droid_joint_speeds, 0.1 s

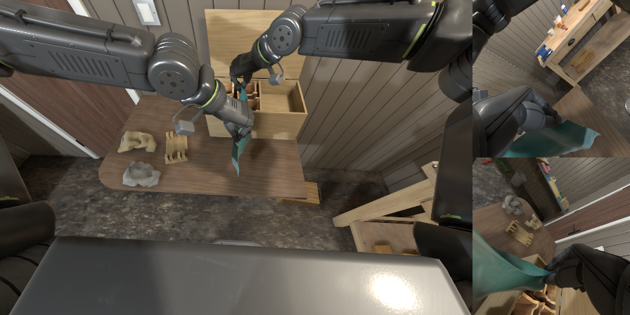R joints 114 26 -110 92 108 -38 -26, 572 10 316, 34 -3 -94, 15 99 2, 0, tips 12 38 105, 23 40 105, 4 42 105, -9 36 47, -18 35 42. L joints 123 40 -111 129 104 -40 -2, 377 13 308, 12 2 -99, -9 100 1, 0, tips 12 -37 105, 20 -37 104, 6 -42 107, -8 -36 47, -18 -35 43. Torso joints 757. Base. Head 3 57. Camera 124 4 613, 54 3 -84, 5 -100 0

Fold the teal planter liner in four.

[-0.03, -0.01, 0.04, -0.05, 0.05, -0.12, -0.19, 1.00, 0.000, 0.000, 0.000, 0.000, 0.000, 0.000, 0.000, 0.000, 0.000, 0.000, 0.000, 0.000, 0.000, 0.000, 0.000, 0.03, -0.02, -0.02, 0.01, 0.01, 0.02, 0.01, 1.00, 0.000, 0.000, 0.000, 0.000, 0.000, 0.000, 0.000, 0.000, 0.000, 0.000, 0.000, 0.000, 0.000, 0.000, 0.000, 0.000, 0.000, 0.000, 0.00, 0.00, 0.00]
